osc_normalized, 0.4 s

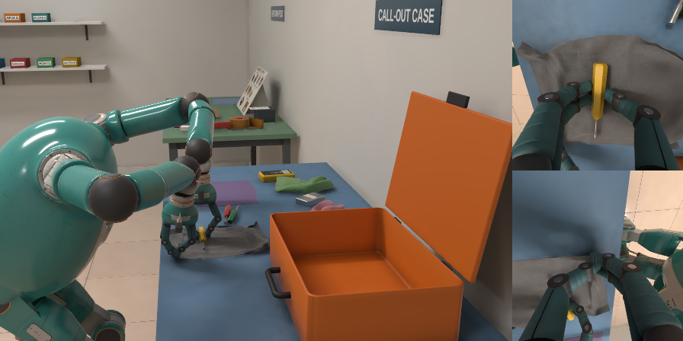R 329 -223 824, -14 20 -97, -99 0 14, 0, tips 0 -3 145, 12 -4 144, -12 4 147. L 402 -97 820, 0 -1 -100, 100 1 0, 14, tips 0 17 145, 12 -14 146, -12 -14 146. Base. Camera 346 -1591 1419, 13 95 -27, 99 -14 -1

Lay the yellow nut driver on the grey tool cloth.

[0.000, 0.000, 0.000, 0.000, 0.000, 0.000, 1.00, 0.000, 0.000, 0.000, 0.000, 0.000, 0.000, 0.000, 0.000, 0.000, -0.004, -0.001, -0.001, 0.000, 0.000, 0.000, 0.59, 0.000, 0.114, 0.028, 0.000, -0.107, 0.020, 0.000, -0.107, 0.020, 0.000, 0.000, 0.000]
